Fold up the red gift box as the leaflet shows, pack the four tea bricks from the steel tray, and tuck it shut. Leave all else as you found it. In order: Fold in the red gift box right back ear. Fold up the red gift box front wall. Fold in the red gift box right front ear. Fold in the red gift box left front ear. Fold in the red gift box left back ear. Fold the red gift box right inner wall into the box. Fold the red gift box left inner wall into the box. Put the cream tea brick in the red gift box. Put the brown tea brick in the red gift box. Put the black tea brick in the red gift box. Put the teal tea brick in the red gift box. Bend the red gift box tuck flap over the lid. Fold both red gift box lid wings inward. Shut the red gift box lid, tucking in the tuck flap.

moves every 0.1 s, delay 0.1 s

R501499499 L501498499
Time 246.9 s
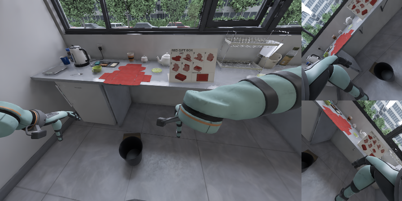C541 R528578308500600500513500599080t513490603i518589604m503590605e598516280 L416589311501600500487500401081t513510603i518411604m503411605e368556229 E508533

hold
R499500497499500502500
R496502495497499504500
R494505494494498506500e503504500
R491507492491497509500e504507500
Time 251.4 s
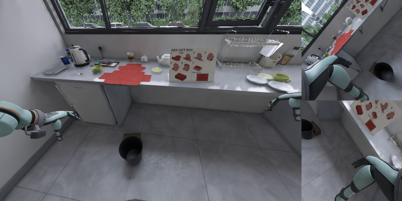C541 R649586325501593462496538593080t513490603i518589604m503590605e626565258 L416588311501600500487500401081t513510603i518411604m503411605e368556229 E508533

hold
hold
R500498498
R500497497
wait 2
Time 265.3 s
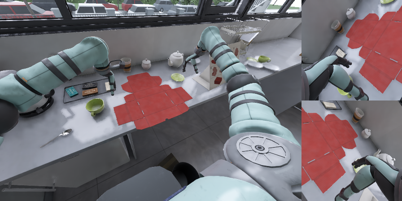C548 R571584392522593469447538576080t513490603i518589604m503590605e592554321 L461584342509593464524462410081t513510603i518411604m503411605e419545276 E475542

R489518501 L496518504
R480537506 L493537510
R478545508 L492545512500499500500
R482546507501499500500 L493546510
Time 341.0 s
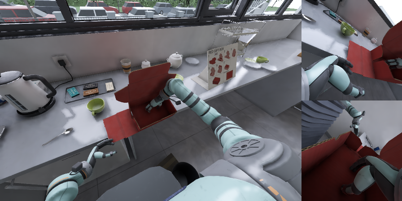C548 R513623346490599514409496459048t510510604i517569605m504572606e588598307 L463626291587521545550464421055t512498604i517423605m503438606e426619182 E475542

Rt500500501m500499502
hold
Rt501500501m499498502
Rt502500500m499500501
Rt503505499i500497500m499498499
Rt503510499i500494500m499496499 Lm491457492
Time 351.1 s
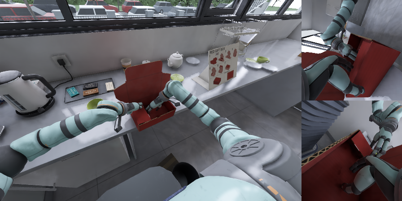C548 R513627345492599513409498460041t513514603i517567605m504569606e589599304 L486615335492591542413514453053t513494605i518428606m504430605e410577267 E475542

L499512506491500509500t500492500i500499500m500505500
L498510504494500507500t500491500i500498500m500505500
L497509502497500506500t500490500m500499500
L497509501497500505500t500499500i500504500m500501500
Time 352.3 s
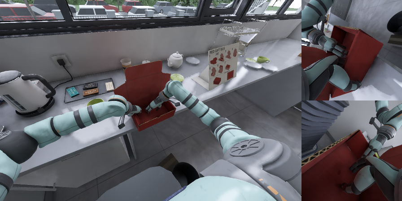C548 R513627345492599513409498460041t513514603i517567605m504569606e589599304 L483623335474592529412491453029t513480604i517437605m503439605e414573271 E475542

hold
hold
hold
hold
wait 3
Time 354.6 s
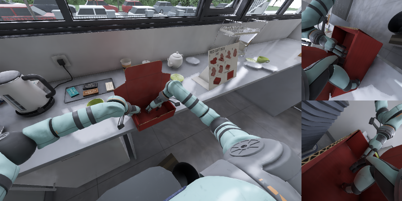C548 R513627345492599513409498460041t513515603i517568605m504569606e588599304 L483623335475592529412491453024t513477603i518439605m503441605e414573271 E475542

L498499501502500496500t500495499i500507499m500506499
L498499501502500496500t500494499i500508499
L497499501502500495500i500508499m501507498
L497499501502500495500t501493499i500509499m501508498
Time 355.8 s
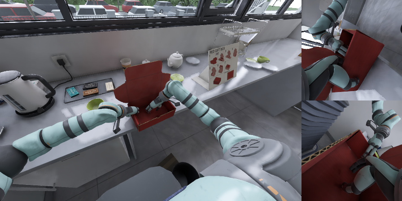C548 R513627345492599513409498460041t513515603i517568605m504569606e588599304 L482623334491592539412512453018t513473603i518441605m503442606e407581263 E475542

L497498500506499501500t502486495i500515496m501512495
L498497500507499502500t502486495
L498498500507498503500t502483493i500517494m501515494
L498498500507498503500t502482493i499517494m500514495
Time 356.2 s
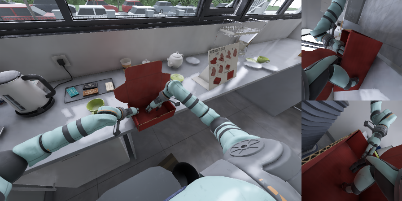C548 R513627345492599513409498460041t513515603i517568605m504569606e588599304 L482622334489587547413514453015t514471603i518444605m504444605e408585260 E475542

L499497499508499503500t502481492i498517494m500514495
L499497499508499503500t502481492m500513495
L500497500506499502500t502480491i499514495m500512495
Lt502480491m500511496
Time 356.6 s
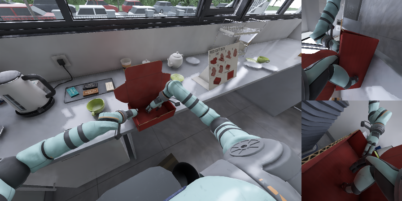C548 R514627345492599513409498459041t514514603i517568605m504569606e589599304 L482622334484581556413515453005t514468602i517451603m504450604e409589258 E475542

hold
L500497501t502479490i499512496m501512495
Lt502478489i499513495m501513494
L500498501501500502500t501481492i499511496m501512495
L501498501501500505500t500484493i500509496m501511495
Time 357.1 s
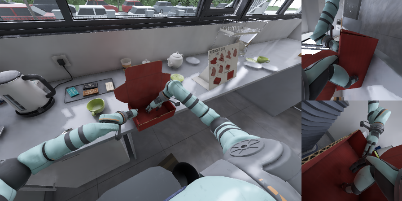C548 R513627345492599513409498460041t513514603i517568605m504569606e589599304 L482622334482581557413514453004t514468603i517451604m502450606e409589258 E475542

L501499502501500507500t500486494i500508497m502510495
L501500502501500508500t500486495i500507498
L502501502501500507500t500487495i500506498m501509496
L501503502501499505500m500508496
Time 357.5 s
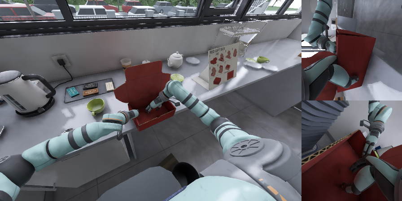C548 R513627345492599513409498460041t513514603i517567605m504569606e589599304 L482622334474578557412505453005t514469603i518452604m504451605e411588260 E475542

L501505502t499488496i500504499m500507497
L501507502500500501500t500487495i500505498
L500509502
L500512502
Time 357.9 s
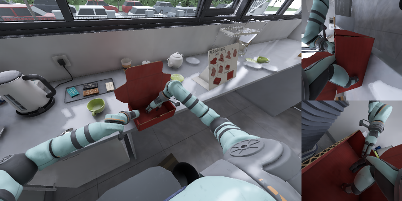C548 R514627346492599513409498460041t513514603i517567605m504569606e589599305 L482623334472577557412503453005t513469603i518452604m504452605e412588261 E475542

L500514502t502488495i499506497m500506497
L500515503
L499516503
hold
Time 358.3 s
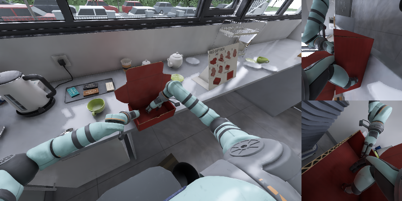C548 R513627346492599514409498460041t513514603i517567605m504569606e588599305 L483624335473578556412504452005t510470603i517453603m504452605e412588262 E475542

hold
R502503505 L498511503
R503489506t500502501i501497500m500498499 L499508503
R507473512501498501500t501507500i501493499m500496499 L499505503
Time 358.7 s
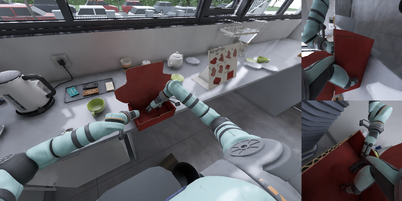C548 R514625345492599513409498460043t513512604i517568605m504568605e589598304 L483624333473579555412503452005t510470603i517453603m504453604e412588260 E475542

R513461516503496502500t501512499i500490499m500495499e506479512 L498502502
R521462520506495503500t501515498i500490499m500495500e509480508 L498500501
R528468522509496504500t499500501i500498501e513485502 L499499501
R531480521512498507500t499497501i500500501m500496501
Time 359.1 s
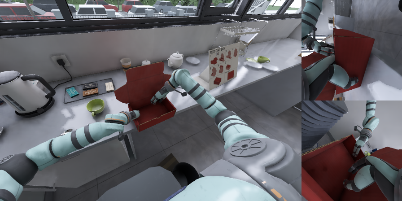C548 R523610354487597521411498454022t513525603i517557604m504563605e594590307 L483623333472578556412503453005t512470603i517453603m504452605e412588259 E475542

R530493517515500509500t499497501i500499501m500496500 L499499499
R523505510515500509500t500502500i500497500m500496500 Lt502488496i500506499
R515514505514500507500t500502501i500495500m500495500
R507519501512501506500i500495500m500495500
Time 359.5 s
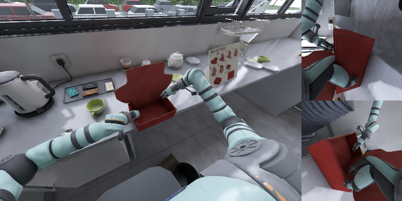C548 R533611360474587541412496453021t513523604i517556605m504558605e598597297 L482623333472577557412503453005t512470603i517452604m504452605e412588259 E475542

R501520498510501505500t500503500i500495500m500496500
R500516498508501503500t500505500i500495500m500495500 Lt502487496i500507497m500507497
R500512498505501502500t500505500i500495500m500495500
R500510498503500501500i500499500
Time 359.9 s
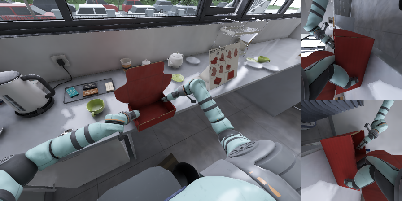C548 R533619360469580551412496453011t513528605i517551606m504553605e596605289 L482623333472577557412503453005t512470603i518453604m503452605e412588259 E475542

R500510498503500501500t500505500m500495500e492510492
R500510498t500505500m499500500e491510492
R499509498502500501500t500505500e494508494
R499507499t501504499i500495499m500498499e496505496
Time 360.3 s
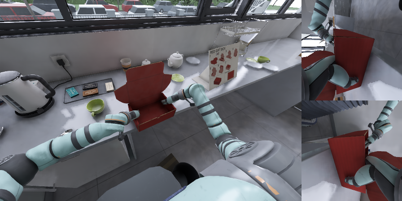C548 R533623360468578554412496453008t512531605i517551606m503552606e593609286 L482623333472577557412503453005t512470604i518453604m503452605e412588259 E475542

R500507499t502510496i500492497m500495498
R500509500t503516493i500488496m501493498
R500511500m500494498
R500513500t503517493
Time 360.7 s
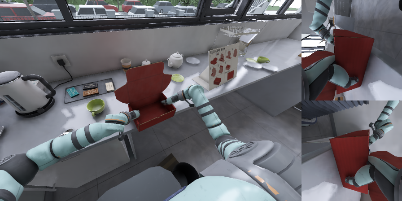C548 R533624361468578553412496453004t511532604i518548605m504549605e593609287 L483624334472577557412503453005t512470604i518453604m503452605e412588260 E475542

R500516500
R501518500
R500499501500500500500 L500500501500500500500
R500500502
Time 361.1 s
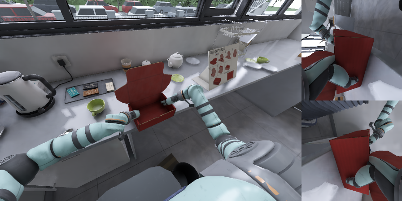C548 R533624361471581551411497454004t509531604i518548605m503549605e594607289 L483624334472578556412503452005t512470604i518453604m503452605e413588261 E475542

L500499501
hold
R500501499
R500500499t504519492i498488495m501494497 Lt501484494i499509496m501507497
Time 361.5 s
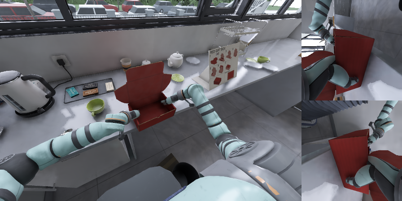C548 R533624360470580552411496454004t510532604i519548605m503549605e594608287 L483623333472578556412503452005t512470604i518453604m503452605e412588260 E475542

R501497499504499502500t504520492 L499497499502501500500t501483493
R501495500506499503500 L498495501503501500500i499510496m500508496
R498495502505500503500 L495494504502502500500
R494495505503501502500 L491495508501503500500
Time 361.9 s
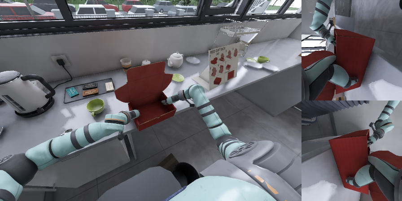C548 R533622361468577556411496454004t510532604i517548605m504549605e593609286 L482622334473577558411503454004t511469603i518453604m503452605e411587260 E475542

R491496507502502501500i500487495 L487497514501504500500t502484494m501509496
R489497509501504501500 L484498518500505500500
R487497510501505501500 L481498521500506500500
R486497510501506501500 L481498522501506500500
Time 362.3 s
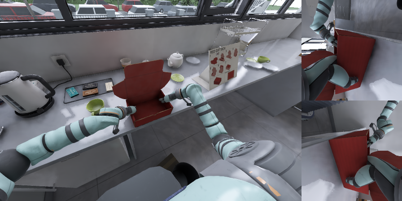C548 R529622365472576558408496460004t510532604i519548605m504549605e589610288 L476622342477576560408503461004t512469604i518453604m504452605e408580261 E475542

R486497510501506501500e483504507 L481498522500506500500
R487497510501505501500e483503507 L481498522500506500500
R488498509500505500500 L483498520500506500500
R489499507500504500500 L485499516500504500500
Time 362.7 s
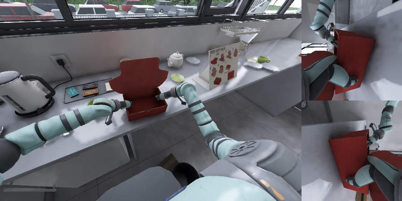C548 R523622370477576561405496469004t510532604i519548605m504549605e583611291 L469622352483576562405503469004t512470604i518453604m504453605e407571265 E475542

R492499505501503501500 L488500512500503500500
R495500503 L492500508501502500500
L496500503
R499501499501500500500t501511496i499493497m500496498 L498500500500500500500t501491497i499506498m500505498
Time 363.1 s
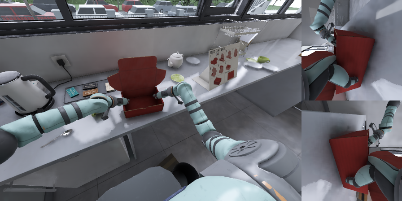C548 R521623372479576561404496472004t511532604i519548605m504549605e581611292 L465622356485576563404504472004t512469604i518453604m504452605e408567267 E475542

Rt500501500i500499500m500499500 L498500500t500499500i500501500m500501500
R500500499t500499500i500501500m500501500 Lt500501500i500499500m500499500
Rt500499500i500502500m500502500 Lt500502500i500499500m500499500
Rt500499500i500502500m500503500 Lt500502499i500498499m500498499
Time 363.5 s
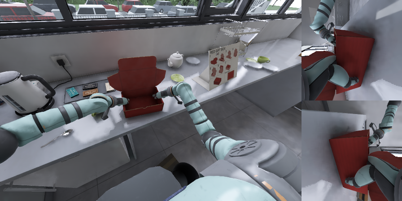C548 R521623372479576561404496472008t511529605i519549606m504550605e580611292 L465623356485576563404504472008t512471604i518451605m504450606e408566268 E475542

Rt500498500i500503500m500503500 Lt500503500i500498500m500498500
Rt501492500i500507500m500508500 Lt500508500i500491500m500491499
Rt501489500i499510500m500510500 Lt500509501i500487501m500488499
Rt502491500m500507500 Lt501508501m500491500
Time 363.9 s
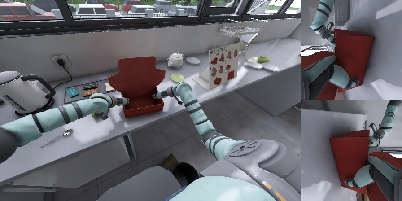C548 R521623372479576562404496472020t511523605i519556606m504557605e581611292 L465623356484576563404503472021t512477604i518443605m504443605e408566268 E475542

L500499498i500496500m500496500
Ri499502500 Li500501500
Li500502500
hold
hold
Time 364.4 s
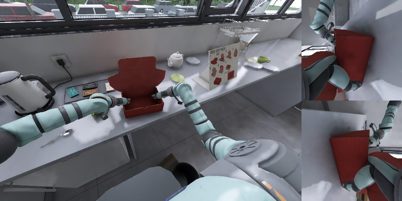C548 R521623372479576562404496472029t513518605i518561606m504560605e581611292 L465623356484576563404503472030t513482605i518439605m504439605e408566268 E475542

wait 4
L500498497
L500497495
hold
L500498497
hold
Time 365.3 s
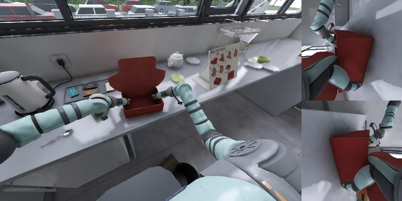C548 R521623372479576562404496472029t513518605i518561606m504560605e581611292 L465622355484576563404503472030t513482605i518439605m504439605e407567267 E475542

hold
hold
E513500
E539500
E572500
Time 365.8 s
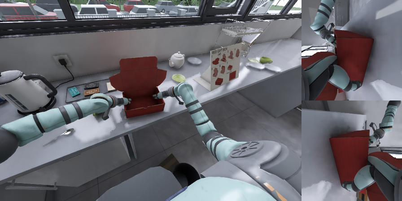C548 R529623371482576563403496477029t512518605i518561606m504560605e584611287 L472622357488576564403504477030t513482605i518439605m504439605e410567272 E478542

E597500
E604500
E590500
E558500
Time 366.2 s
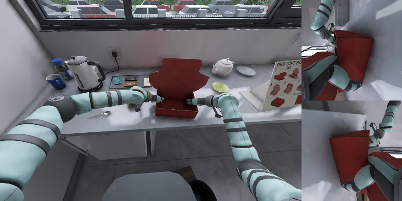C549 R584623349509576564402496519029t513518605i518561606m504560605e601611250 L527622359515576563402504519030t513482605i518439605m504439605e435567306 E502542

hold
hold
hold
hold
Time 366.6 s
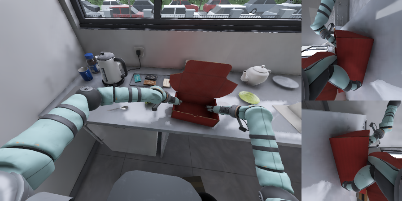C549 R596623340516576563404496528029t513518605i518561606m504560605e603611240 L540622356521576561404504528030t513482605i518439605m504439605e444567313 E508542

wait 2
R500484499496500501500 L500484499496500501500
R500469499492500503500t500498500i500502500m499502500 L501470501492501502500
R501463499491500503500t500496500i500504500m499504500 L501465501490501503500
R501464498490501503500t500498500i500501500m500502500e519475519 L498464501490500503500t500503500i500497500m499498500
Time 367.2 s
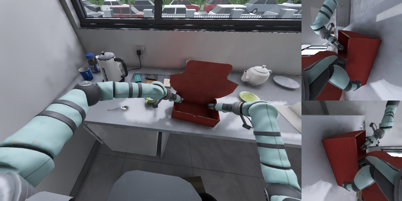C549 R596615340514581557404496529031t512518605i518561606m504561605e610604245 L540614356520581555404504529030t513482605i518439605m504439605e445556315 E508542

R502464496490505503500t500494500i500505500m500506500e518476515 L487467501491499501500t500509500i500492500m499492500
R503464493490511502500e519475509 L474471502492497499500t500514500i500486500m500487500
R504464490490516502500e520474505 L460477505491493496500t500515500i500485500m500485500
R506467489490517502500e518474503 L451483510490489495500
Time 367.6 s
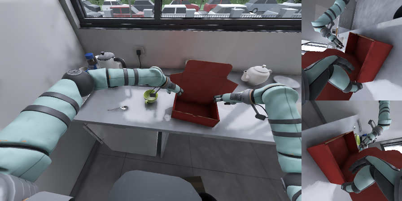C549 R598600337516589542409498541041t512512605i518566606m503567605e618593248 L533601357518588544403507525048t513491605i518430605m503430605e435549315 E508542

R504480492494511502500 L449493519493489497500
L454500528496490499500
L460505531497491500500
R500499500 L464505531499492501500t500501500e493505498
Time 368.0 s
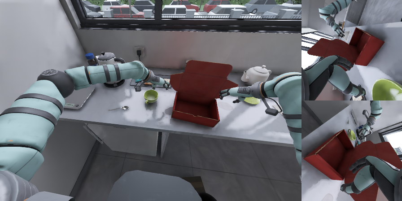C549 R600593335519593533415499553043t512511605i518567606m503568605e622589249 L512600367515591538401513508064t513499605i518422605m503422605e424551312 E508542

L469505528500493502500
L472505525500494503500
L474504525500495502500
R499498499 L477504523501495502500
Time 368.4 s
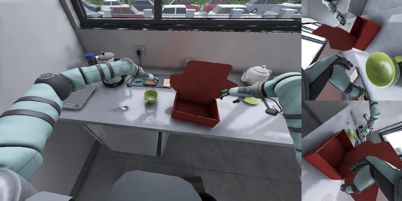C549 R600594335519593533415499552043t512511605i518567606m503568605e622589249 L498603380508592538401510498065t513500605i518422605m503422605e423553312 E508542

L486503513
hold
hold
hold
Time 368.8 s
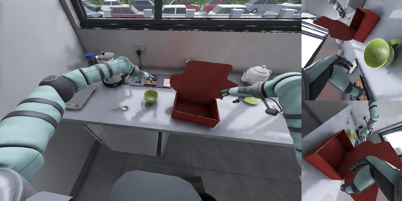C549 R600593335519593533415499552043t512511605i518567606m503568605e622589249 L493604385506592539401509495065t513500605i518422605m503422605e424554312 E508542

hold
L499498499
R500498499
hold
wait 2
